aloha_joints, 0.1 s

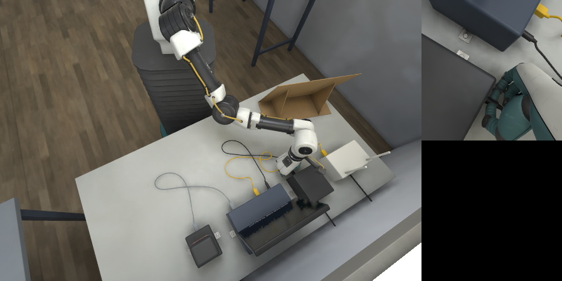R joints 33 39 60 21 -95 140, 465 -609 832, 53 4 -85, -78 -38 -50, 0, tips 18 37 105, 19 56 108, 7 45 63, -11 43 56, -22 41 51. Torso joints 342. Base. Camera 81 -795 1682, 4 38 -92, 100 -7 1
[0.573, 0.688, 1.053, 0.374, -1.663, 2.450, 0.00, 0.018, 0.037, 0.105, 0.019, 0.056, 0.108, 0.007, 0.045, 0.063, -0.011, 0.043, 0.056, -0.022, 0.041, 0.051, 0.342, 0.000, 0.000, 0.000]

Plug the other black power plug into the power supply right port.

[0.589, 0.687, 1.031, 0.364, -1.652, 2.437, 0.01, 0.023, 0.063, 0.088, 0.026, 0.030, 0.085, 0.007, 0.045, 0.063, -0.011, 0.043, 0.056, -0.022, 0.041, 0.051, 0.342, 0.000, 0.000, 0.000]
